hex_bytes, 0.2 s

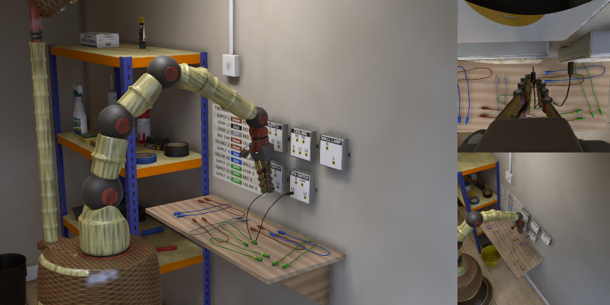R 145 682 2214, 16 98 11, 59 -1 -81, 11. Base. Camera 854, 0 24 97, 100 0 0

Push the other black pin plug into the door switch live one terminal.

8287F88057FB80081DFFF800800800
